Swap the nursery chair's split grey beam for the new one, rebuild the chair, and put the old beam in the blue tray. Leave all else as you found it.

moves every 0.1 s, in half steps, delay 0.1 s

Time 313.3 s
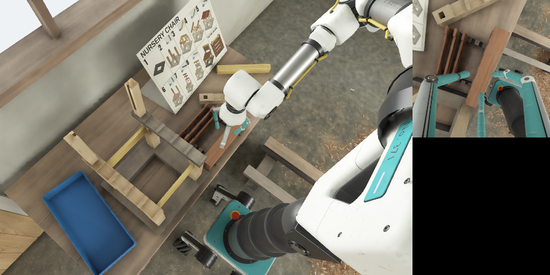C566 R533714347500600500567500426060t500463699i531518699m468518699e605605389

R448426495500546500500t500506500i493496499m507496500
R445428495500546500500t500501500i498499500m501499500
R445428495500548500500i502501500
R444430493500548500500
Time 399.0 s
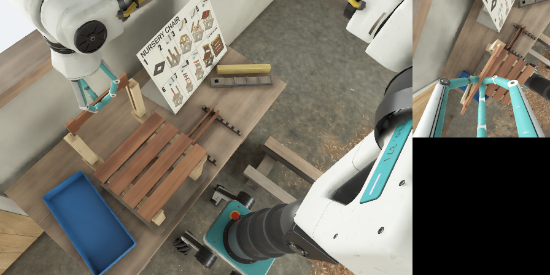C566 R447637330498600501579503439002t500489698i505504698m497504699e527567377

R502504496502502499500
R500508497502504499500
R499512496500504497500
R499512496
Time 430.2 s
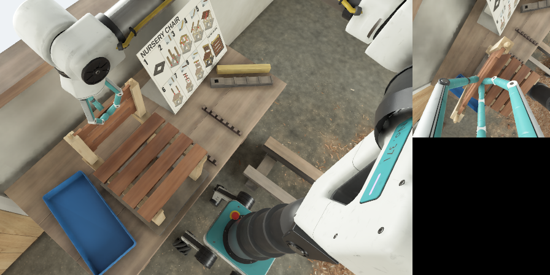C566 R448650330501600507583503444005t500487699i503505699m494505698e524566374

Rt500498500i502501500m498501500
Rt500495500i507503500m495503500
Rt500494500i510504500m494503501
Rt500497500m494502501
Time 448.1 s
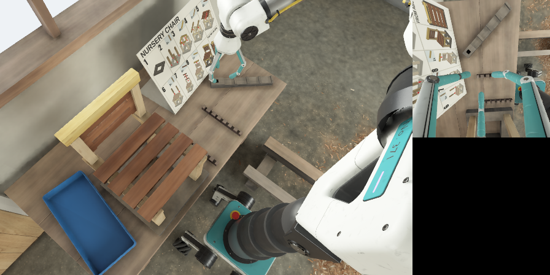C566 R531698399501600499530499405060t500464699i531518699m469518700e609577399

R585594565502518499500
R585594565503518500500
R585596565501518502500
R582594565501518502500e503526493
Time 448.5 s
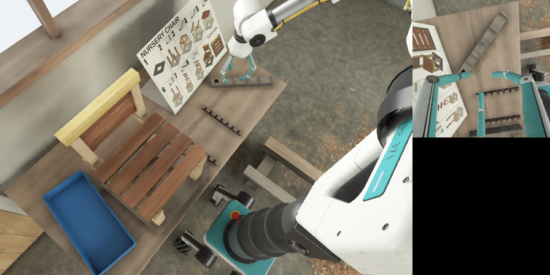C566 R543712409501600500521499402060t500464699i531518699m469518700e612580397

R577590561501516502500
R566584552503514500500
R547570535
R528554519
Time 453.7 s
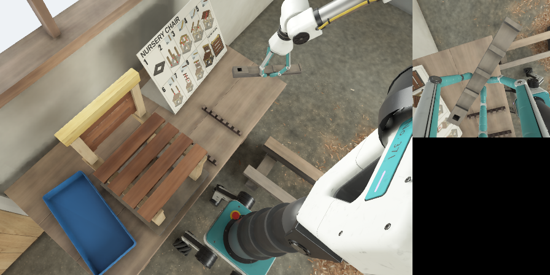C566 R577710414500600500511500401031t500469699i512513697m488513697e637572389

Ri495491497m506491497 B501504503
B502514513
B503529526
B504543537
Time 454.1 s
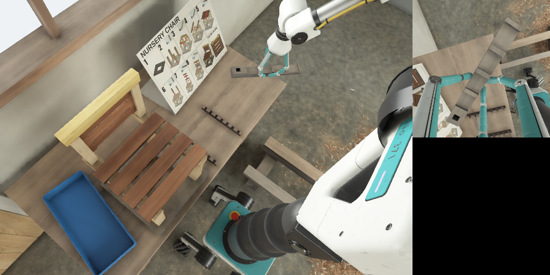C566 R574711413499600500512500401031t500470699i512513696m489513697e634572389

B505553545
B505557550
B505557551
B505552547
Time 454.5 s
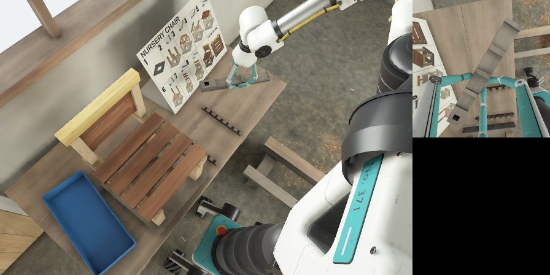C566 R539710396500600500525500403031t500470699i512513696m489513696e603571380

B505542540
B503529529
B502515515
hold
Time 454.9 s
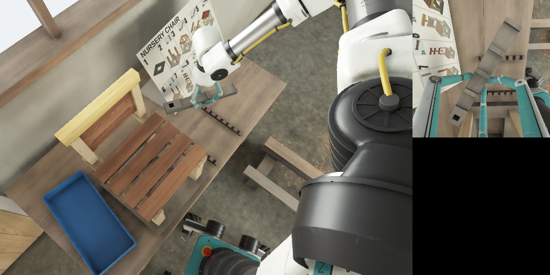C566 R510709376500600501537501407031t500470699i512513696m489513696e576572370

hold
hold
hold
hold
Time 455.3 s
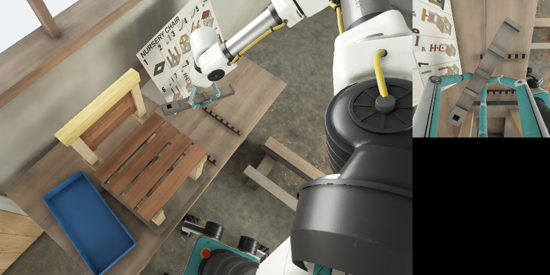C566 R510711378500600500537500407031t500470699i512513696m489513696e574572370

hold
hold
hold
hold
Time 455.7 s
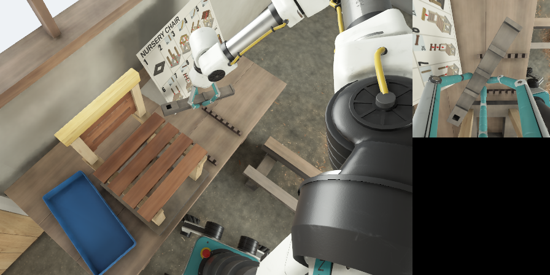C566 R509710376500600500537500407031t500470699i512513696m489513696e574572369

hold
R500482497
R500464497
R500448497
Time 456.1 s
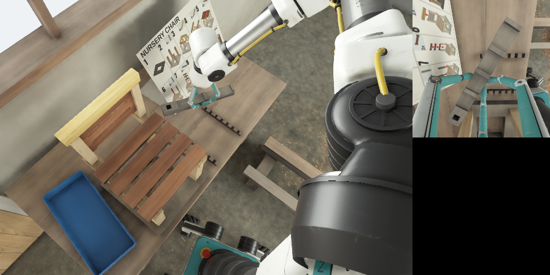C566 R509709376500600500537500407031t500470699i512513696m489513696e575571369

R502436496500502500500
R499416496500506500500
R497392495500512500500
R495370493500516500500
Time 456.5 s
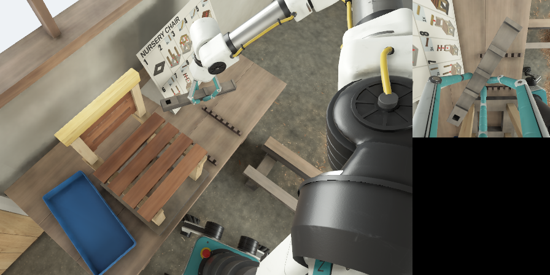C566 R509698377500600500535500406031t500470699i512513696m489513696e582566368

R493360490502516499500
R489354488502518499500
R485354486499518498500
R481354484499518498500
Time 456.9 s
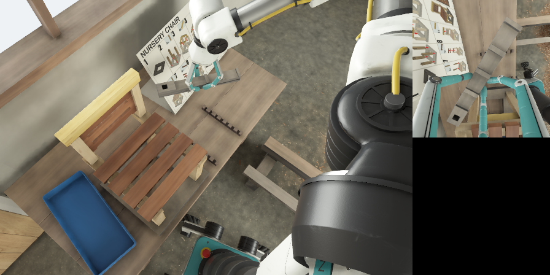C566 R508676375499600501526501403031t500470699i512513696m489513696e590560365

R476356480499518498500
R470358475500518500500e508496497
R461362469500518500500e497504502
R451368461500518500500
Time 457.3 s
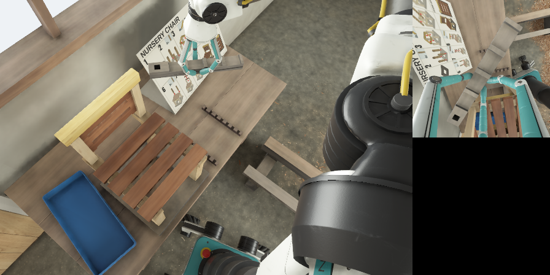C566 R504655373500600501517501401031t500470699i512513696m489513696e593558364

R439376455500518500500
R425390442499520498500
R412408434499520498500
R402432422500518497500
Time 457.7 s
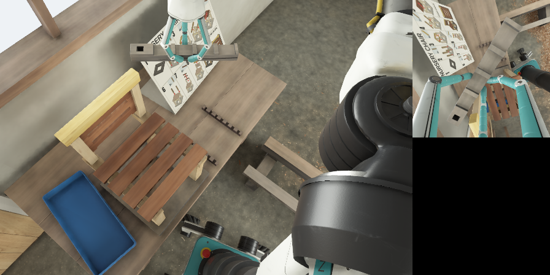C566 R495635366499600501506501400031t500470699i512513696m489513696e587560366

R394456415502518499500
R391476408500518500500e375504524
R393492404500520500500e375500517
R397498399500518500500e374500508
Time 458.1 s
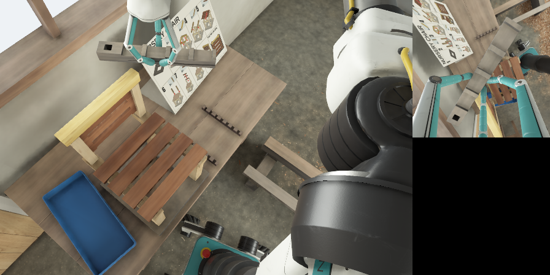C566 R478626354501600501495501400031t500470699i512513696m489513696e566561371

R401502394501518502500
R406496387501518502500
R414490382501520502500
R423484376500520503500
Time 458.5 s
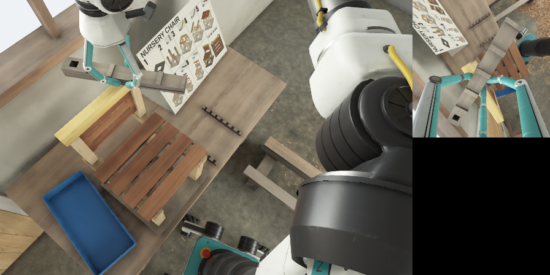C566 R461627337501600502485502401031t500470699i512513696m489513696e543561372

R432480372498518501500
R437484368500518500500
R439490367500518500500e382494458
R437506368501518502500
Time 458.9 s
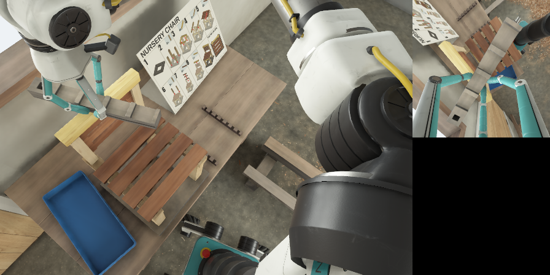C566 R448624317501600502474502403031t500470699i512513696m489513696e522561367

R436522374500518503500
R433544383500518503500
R434564395500520500500
R436584408500520500500
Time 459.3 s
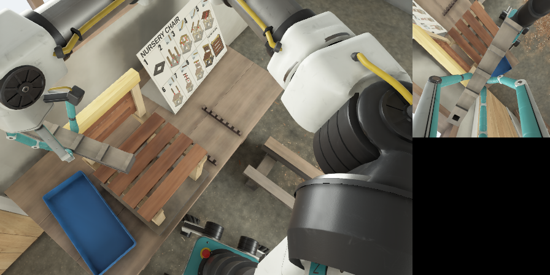C566 R435629294501600502463502407031t500470699i512513696m489513696e497564355

R440598418501520502500
R446610430500518503500e448560446
R453618440500518503500e456562448
R461626452500518503500e466564451
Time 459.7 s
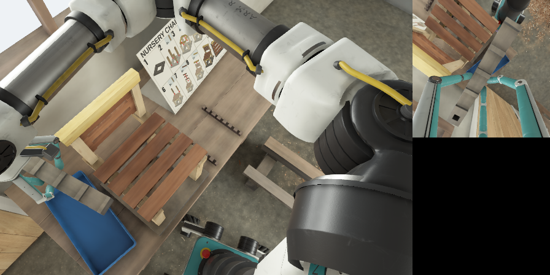C566 R426643282501600502453503412031t500470699i512513696m489513696e488571347

R466632458501518502500
R471634466501518502500
R475636471500518503500
R481638477500518503500
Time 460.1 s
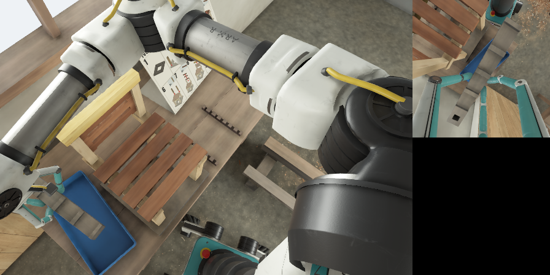C566 R420665275502600502444503417031t500470699i512513696m489513696e482582338

R483640480500520503500
R487640485502520503500e498572455
R490642485502518503500e498568452
R492640489501518502500
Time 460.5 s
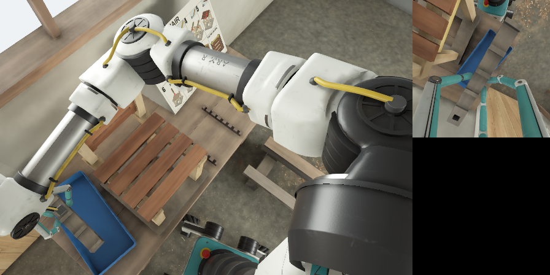C566 R416688272502600502435503424031t500470699i512513696m489513696e481595330

R494640492501518502500
R497638495501516502500
R499630496
R500606497500506503500
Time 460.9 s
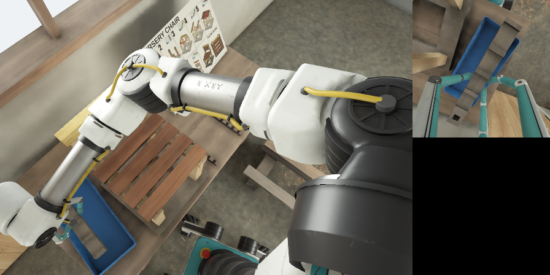C566 R415712270502600502428503431031t500470699i512513696m489513696e481607321

R502578499
R502544499
R502520499501500502500
hold
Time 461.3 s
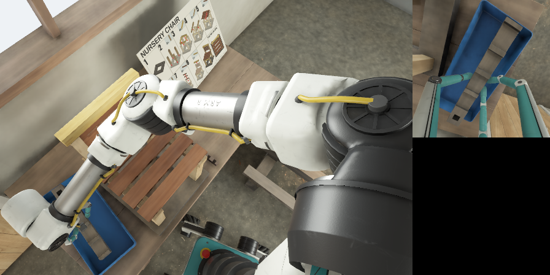C566 R415728270501600502426502433031t500470699i512513696m489513696e483615314

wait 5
R500498497
hold
hold
hold
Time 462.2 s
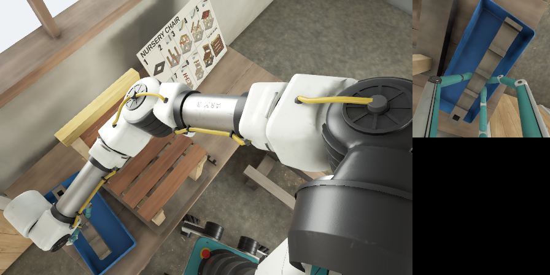C566 R415729270501600502426502433031t500470699i512513696m489513696e483615314

R501514494502500499500
R500532493
R501548492e494518460
R501550494
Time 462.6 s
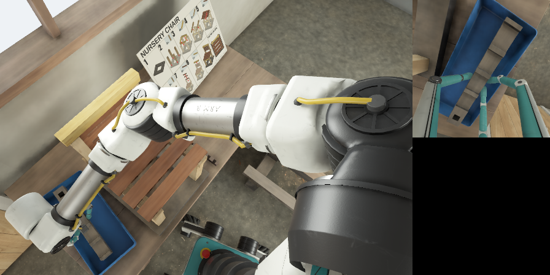C566 R415732269501600503426503433031t500470699i512513696m489513696e483616312

R500542497
R502532499
R502518499
hold
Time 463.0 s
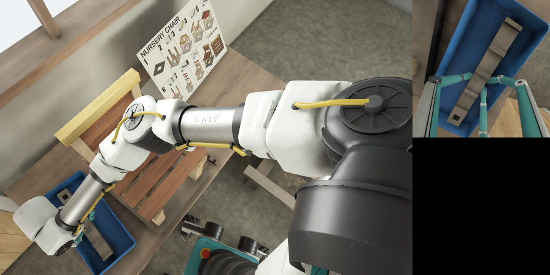C566 R415739269502600503426503433031t500470699i512513696m489513696e482619306

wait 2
R502498499i495491497
R503498500t500513497i499494499m501493499
Rt500502499i511500502m489500502
Rt500495500i518505503m481505503
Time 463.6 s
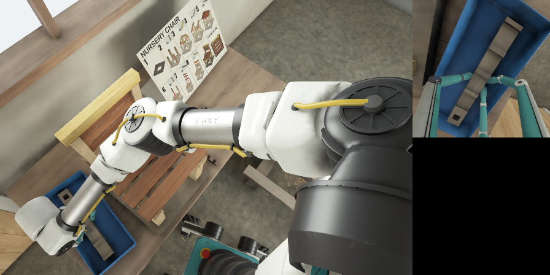C566 R415740269501600503426503433032t500470699i512514696m488514697e483620305

Rt500494501i520505503m480505503
Rt500494500i515504501m485504501
Rt500498500i505501500m495501500
R502494499i499500500m500500499
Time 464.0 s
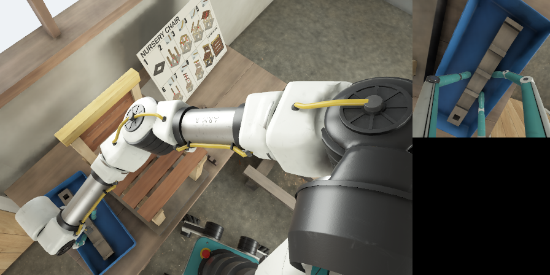C566 R415740270501600503426503433061t500464700i532519699m468518700e483620306

R502478499m502499500
R500460497
R502444499
R502438499m501500500
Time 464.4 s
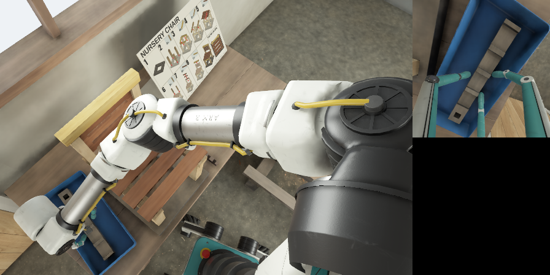C566 R415736270501600503426503433060t500463699i531519699m468518699e483618309

R502432499
R500426497e492464537
R500410497e490456541
R500394497e491450546
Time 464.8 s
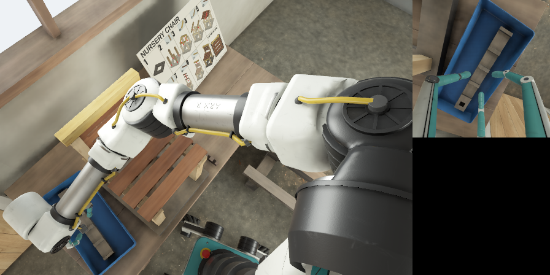C566 R415727270501600503426503433060t500463699i531518699m468518699e482614314

R500386497e491448546
R502388499
R502406499
R503426498
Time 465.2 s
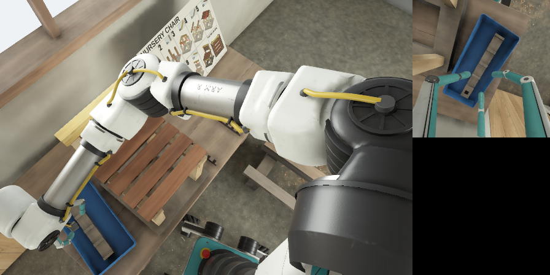C566 R415710269501600503426503433060t500463699i531519699m468518699e481606322

R503454498
hold
hold
hold
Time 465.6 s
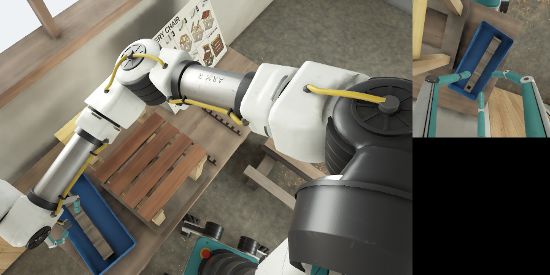C566 R415700270501600503426503433060t500463699i531519699m468518699e481602325

hold
hold
hold
hold
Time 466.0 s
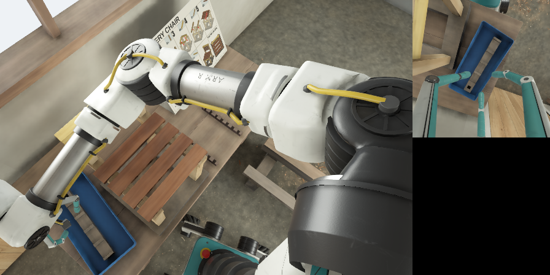C566 R415700270501600503426503433060t500463699i531519699m468518699e481602325

hold
hold
hold
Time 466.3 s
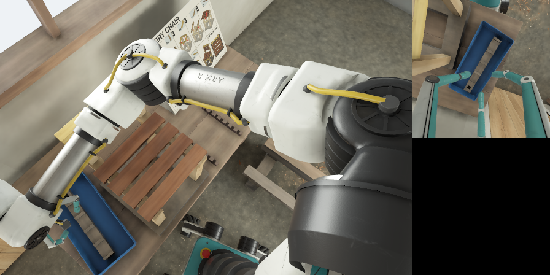C566 R415700270501600503426503433060t500463699i531519699m468518699e481602325

hold
R500498497
done
